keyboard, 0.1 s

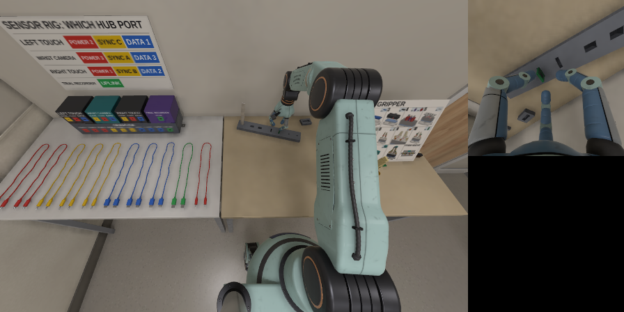R 243 632 594, 0 100 0, -25 0 97, 38, tips 0 -27 147, 24 13 147, -23 13 147. Base. Head 0 58. Camera 705, 0 85 53, 100 0 0

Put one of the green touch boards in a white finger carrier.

> f7
